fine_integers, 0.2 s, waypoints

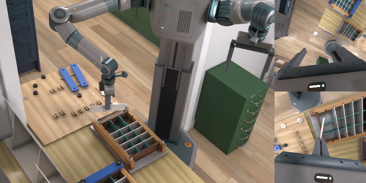R 492 -238 1000, 0 0 -100, 88 47 0, 3. L 576 359 1454, 0 0 -100, 0 -100 0, 128. Base. Camera 1837 225 2320, -74 -17 -65, -28 96 7
49168,-23759,99986,-16145,-26923,53,325,57580,35851,145385,31413,9,-28,12800,0,0,0

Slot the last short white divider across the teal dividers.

50672,-16727,96659,-9843,-29830,-36,25,57662,35983,145332,31404,1,-16,12800,-21,-54,0
